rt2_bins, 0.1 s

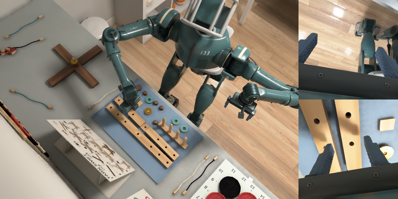R 489 -136 865, 1 -1 -100, -100 10 -1, 58. L 248 343 1030, -1 0 -100, 0 -100 0, 110. Base. Camera 1019 303 2370, -38 -23 -89, -57 82 3

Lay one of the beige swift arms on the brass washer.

0 131 147 127 129 127 124 122 128 128 128 128 128 128 0 128 128 128
